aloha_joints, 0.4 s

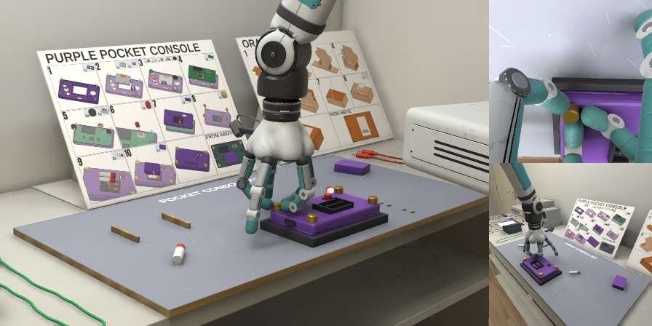R joints -37 30 123 1 26 163, 404 259 45, 0 1 -100, -60 -80 0, 15, tips 0 -15 132, 90 -29 145, 14 10 133, -6 13 132, -89 -29 145. Torso joints 709. Base. Camera -617 859 424, 86 -45 -25, -46 -89 2
[-0.640, 0.530, 2.147, 0.016, 0.462, 2.837, 0.10, 0.000, -0.015, 0.132, 0.090, -0.029, 0.145, 0.014, 0.010, 0.133, -0.006, 0.013, 0.132, -0.089, -0.029, 0.145, 0.709, 0.000, 0.000, 0.000]

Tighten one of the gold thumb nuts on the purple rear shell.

[-0.639, 0.530, 2.147, 0.016, 0.462, 2.836, 0.15, 0.000, -0.020, 0.132, 0.109, -0.036, 0.132, 0.012, 0.015, 0.132, -0.011, 0.017, 0.132, -0.106, -0.035, 0.134, 0.709, 0.000, 0.000, 0.000]
